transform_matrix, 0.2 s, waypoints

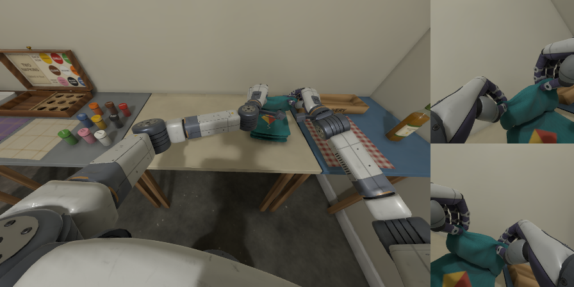R 761 -147 166, 68 41 -60, 64 7 77, 0, tips 20 45 122, 21 61 126, 3 58 125, -12 53 122, -28 55 109. L 750 -35 166, 75 -24 -61, -64 -6 -77, 0, tips 15 -44 122, 19 -60 126, 4 -58 125, -12 -52 121, -28 -54 109. Base. Camera 126 21 512, 64 18 -75, 27 -96 0
right matrix: -0.354 0.637 0.685 0.761 0.911 0.068 0.407 -0.147 0.213 0.768 -0.604 0.166; gripper: 0.000; thumb: 0.020 0.045 0.122; index: 0.021 0.061 0.126; middle: 0.003 0.058 0.125; ring: -0.012 0.053 0.122; little: -0.028 0.055 0.109
left matrix: -0.147 -0.640 0.754 0.750 -0.968 -0.065 -0.243 -0.035 0.204 -0.765 -0.610 0.166; gripper: 0.000; thumb: 0.015 -0.044 0.122; index: 0.019 -0.060 0.126; middle: 0.004 -0.058 0.125; ring: -0.012 -0.052 0.121; little: -0.028 -0.054 0.109
base: 0.000 0.000 0.000

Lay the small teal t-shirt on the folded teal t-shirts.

right matrix: -0.352 0.635 0.688 0.749 0.912 0.067 0.404 -0.149 0.211 0.770 -0.603 0.156; thumb: 0.019 0.069 0.108; index: 0.020 0.041 0.118; middle: 0.004 0.049 0.121
left matrix: -0.144 -0.641 0.754 0.739 -0.969 -0.064 -0.240 -0.036 0.202 -0.765 -0.612 0.155; thumb: 0.019 -0.068 0.109; index: 0.020 -0.041 0.118; middle: 0.004 -0.049 0.121; little: -0.028 -0.055 0.109
